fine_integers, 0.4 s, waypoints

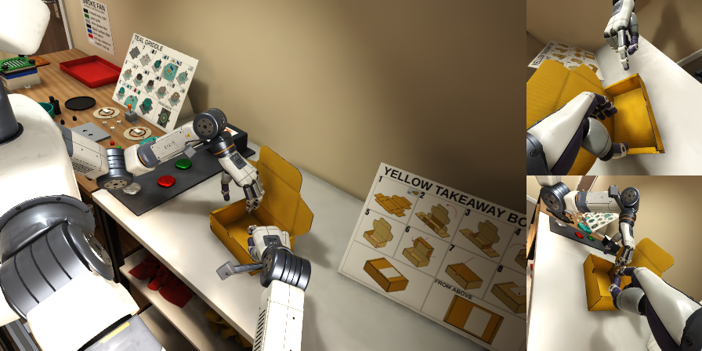R 449 -134 905, 16 32 -93, 44 82 36, 0, tips 33 78 94, 29 110 121, 5 40 64, -10 37 59, -22 38 54. L 512 52 906, 0 0 -100, -36 93 0, 60, tips 15 -9 124, 21 -84 126, 4 -84 126, -13 -84 122, -27 -87 109. Base. Camera 72 -609 1575, 50 64 -59, 81 -58 6
44938,-13436,90506,7277,29267,5482,0,3304,7753,9434,2889,11018,12111,511,4032,6403,-976,3737,5874,-2203,3767,5437,51204,5217,90563,5698,-30881,12,5968,1481,-939,12415,2087,-8410,12550,393,-8404,12564,-1266,-8437,12174,-2746,-8669,10918,0,0,0

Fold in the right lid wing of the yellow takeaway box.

52235,-20959,89227,3911,29189,8799,1,3301,7767,9417,2892,11020,12108,509,4033,6394,-981,3738,5858,-2186,3776,5444,50818,1427,91051,11294,-29308,40,5976,1488,-935,12417,2083,-8411,12547,397,-8412,12560,-1233,-8375,12172,-2742,-8654,10923,0,-9,1
